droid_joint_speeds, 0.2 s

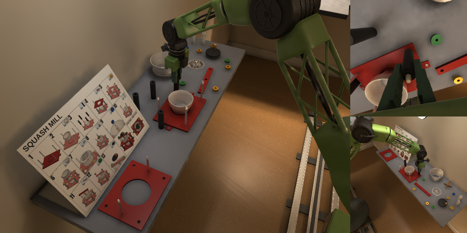R joints 16 42 84 0 54 -18, 923 -249 81, 0 1 -100, 2 -100 -1, 21. Torso joints 549. Base. Camera 372 543 855, 40 -57 -72, -81 -58 1

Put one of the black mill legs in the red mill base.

[0.00, 0.02, 0.02, 0.00, -0.04, 0.00, 1.00, 0.000, 0.000, 0.000, 0.00]
